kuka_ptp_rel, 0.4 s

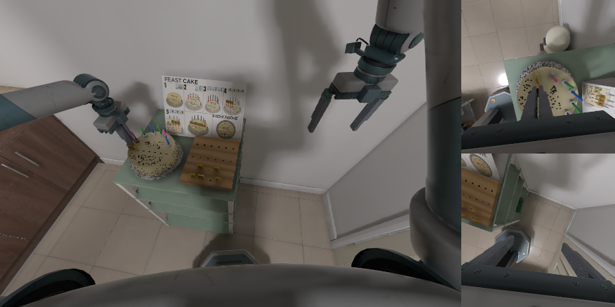R joints 141 -16 145 121 -129 -44 -63, 491 -347 333, -1 0 -100, 0 -100 0, 128. L joints 84 55 -97 91 86 -78 114, 630 402 146, 0 0 -100, 98 -22 0, 5. Torso joints 857. Base. Camera 130 -2 712, 59 -4 -81, -6 -100 0

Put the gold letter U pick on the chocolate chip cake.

L: PTP_REL {A1 -0.31, A2 -0.16, A3 -0.04, A4 -0.08, A5 -0.19, A6 0.28, A7 0.13}
L: GRIP(0.0)
